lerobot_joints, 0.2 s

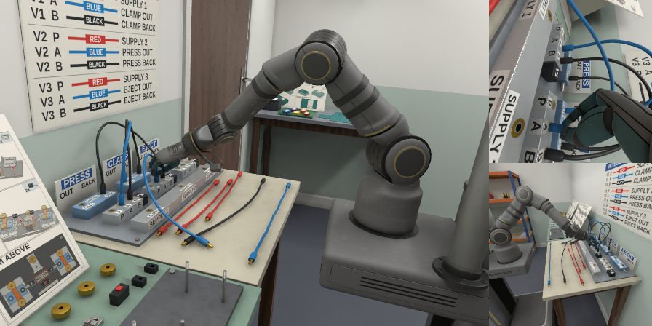R joints -21 39 -33 103 126 34 -170, 632 -12 62, 56 -31 -77, 63 76 15, 0, tips 9 33 104, 13 49 106, 5 37 58. Torso joints 484. Base. Camera 173 791 402, 25 -92 -31, -96 -29 7
{"j1.pos": -21.4, "j2.pos": 39.1, "j3.pos": -33.1, "j4.pos": 103.1, "j5.pos": 125.9, "j6.pos": 33.6, "j7.pos": -169.8, "grip.pos": 0, "thumb_x.pos": 9.1, "thumb_y.pos": 32.5, "thumb_z.pos": 103.6, "index_x.pos": 13.2, "index_y.pos": 49.1, "index_z.pos": 105.9, "middle_x.pos": 5.3, "middle_y.pos": 37.0, "middle_z.pos": 57.8, "t1.pos": 484.1, "forward.pos": 0.0, "left.pos": 0.0, "turn_left.pos": 0.0}

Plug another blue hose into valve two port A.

{"j1.pos": -21.2, "j2.pos": 39.2, "j3.pos": -33.1, "j4.pos": 103.0, "j5.pos": 124.9, "j6.pos": 33.4, "j7.pos": -168.8, "grip.pos": 0, "thumb_x.pos": 13.6, "thumb_y.pos": 38.4, "thumb_z.pos": 102.3, "index_x.pos": 14.9, "index_y.pos": 40.1, "index_z.pos": 103.5, "middle_x.pos": 5.3, "middle_y.pos": 37.0, "middle_z.pos": 57.5, "t1.pos": 483.6, "forward.pos": 0.0, "left.pos": 0.0, "turn_left.pos": 0.0}
